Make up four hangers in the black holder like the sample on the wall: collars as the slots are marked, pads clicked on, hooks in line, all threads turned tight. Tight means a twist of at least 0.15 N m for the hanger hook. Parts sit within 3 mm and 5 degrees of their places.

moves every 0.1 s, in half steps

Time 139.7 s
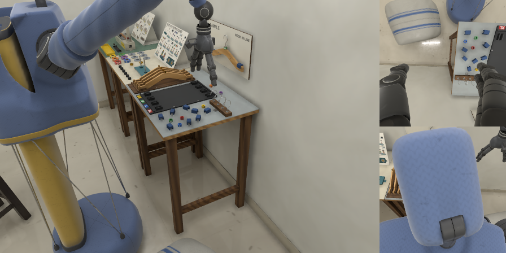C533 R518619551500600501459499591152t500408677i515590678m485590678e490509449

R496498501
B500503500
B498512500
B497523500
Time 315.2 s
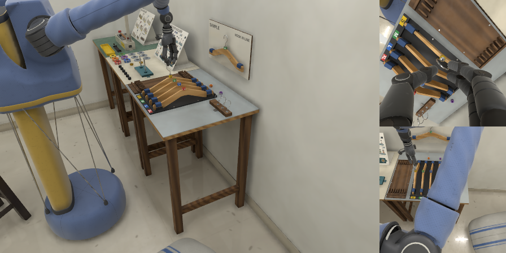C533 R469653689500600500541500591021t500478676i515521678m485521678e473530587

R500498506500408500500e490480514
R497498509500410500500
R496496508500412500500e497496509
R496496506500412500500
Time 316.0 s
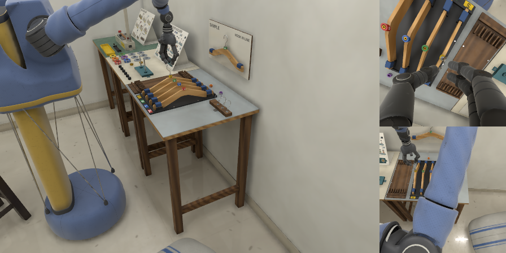C533 R469653692500600500418500557020t500478677i515521678m485521678e469521593

R491498503500400500500e485474511
R491496499500400500500e485472511
R489496499500400500500e485472511
R492496501501400502500e483472512
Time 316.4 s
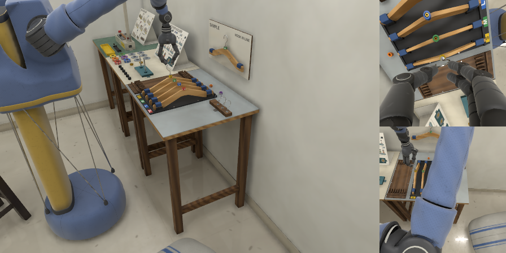C533 R467653692500600500401500486020t500478677i515521678m485521678e465514596

R491500499501402502500e483476512
R491508499500414500500e491488511
R491516499500430500500e513522500
R494528500500460500500e523542499
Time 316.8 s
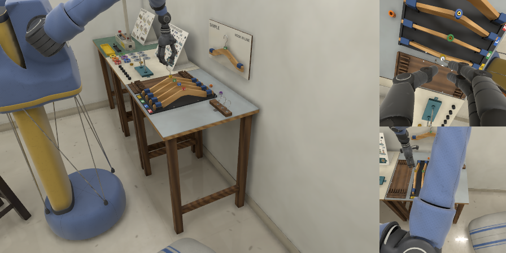C533 R466655692500600500429500429020t500478677i515521678m485521678e463512597

R498534501500494500500
R501524502500540500500
R501510504499582498500
R503500503499602498500e521538489
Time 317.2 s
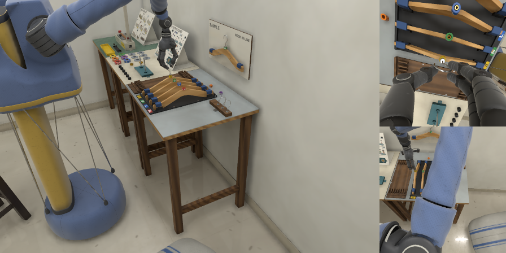C533 R467660692500600500414500448020t500478677i515521678m485521678e467520597

R503498503501604497500
R505498503501604497500e519536487
R504500501500604500500t500500499i500499500
R504498501500602500500e516536490
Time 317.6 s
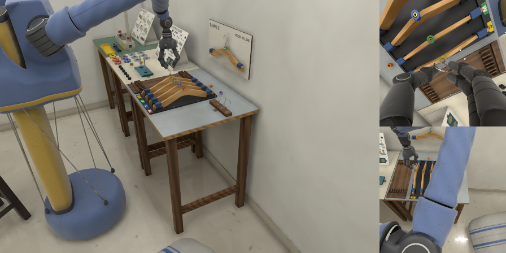C533 R468660692500600500403500524020t500478677i515521678m485521678e471527594

R504498499500600500500
R501498497499598498500i500500501
R501498496499592498500e507518496
R501498497499590498500e503506497
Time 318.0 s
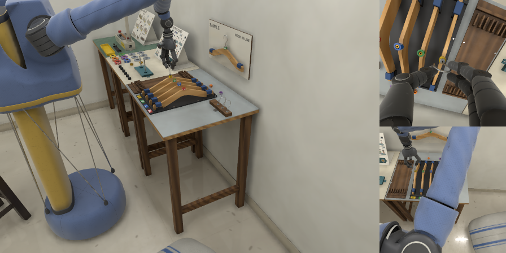C533 R469660691500600500442500582020t500478676i515521679m485521678e474532591

R499498498500592500500
R499498496500594500500e512530485
R499498492500598500500
R496496493499598498500i500499499e511528488
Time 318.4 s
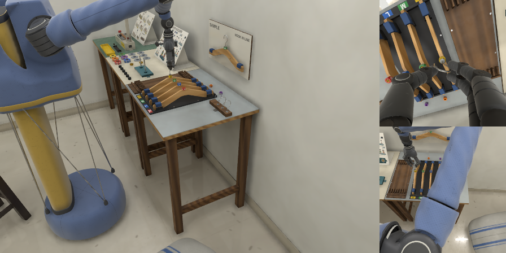C533 R470660690500600500509500600020t500478676i515521679m485521678e475537588

R494498494499598498500t500500501e509526491
R492498496499598498500e509528491
R492498496500598500500
R493494498e499494496
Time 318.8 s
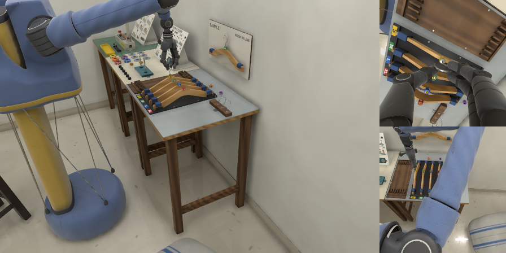C533 R469660689500600500573500568020t500478677i515520678m485521678e477542586

R498488501500488500500e484450510
R499470504500450500500e482444508
R499456504500444500500
R501460502500460500500
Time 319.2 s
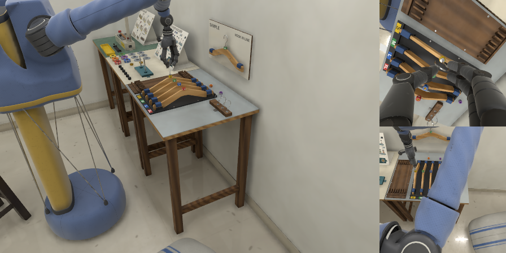C533 R469655689500600500557500582020t500478677i515520678m485521678e474532587

R500480500500482500500i500501500
hold
hold
hold
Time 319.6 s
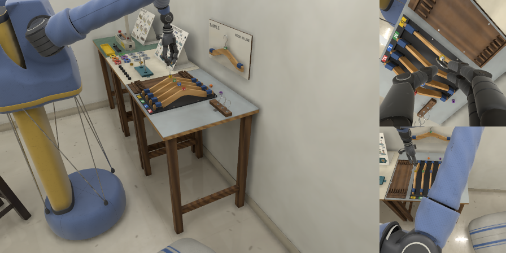C533 R470653689500600500550500587020t500478677i515521678m485521678e473530587

hold
hold
R496498501
R496498501
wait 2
R497498503500458500500
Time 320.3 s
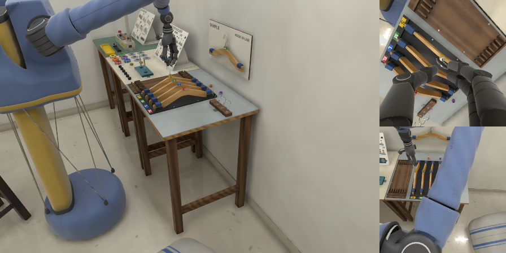C533 R469653689500600500550500587020t500478677i515521678m485521678e473530587

R497498505500416500500e490480514
R498498507500400500500
R497498509500400500500e487474517
R496496508500400500500e487474517
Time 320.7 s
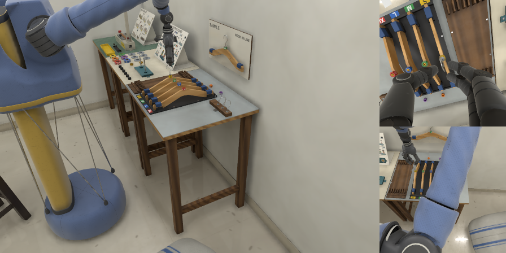C533 R469653690500600500485500599020t500478677i515521678m485521678e471525590

R496496506500400500500
R494496506500400500500e485474518
R493498504500402500500e484474520
R491498505500402500500e483472518
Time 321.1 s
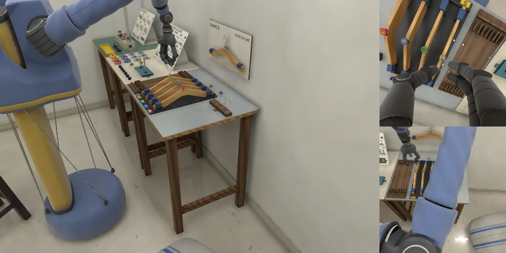C533 R469653691500600500422500562020t500478677i515521678m485521678e467518593

R491498505500402500500e484474516
R491498503500400500500e482474516
R492496501500398500500e482472515
R491496499500398500500e482472515
